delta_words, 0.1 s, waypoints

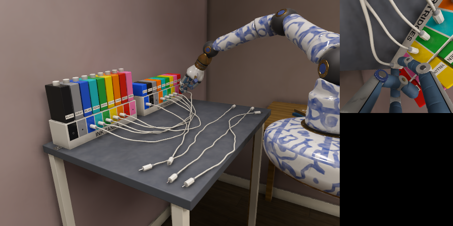R 67 287 1250, -47 82 32, -68 -57 46, 20, tips 0 28 100, 13 4 148, -12 3 148. Base. Camera 352, -1 31 95, 100 4 0

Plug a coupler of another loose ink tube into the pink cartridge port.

R left 5 down 7 away 2 tipaway 0 close 14t500500500i488499495m513499495 B500500500
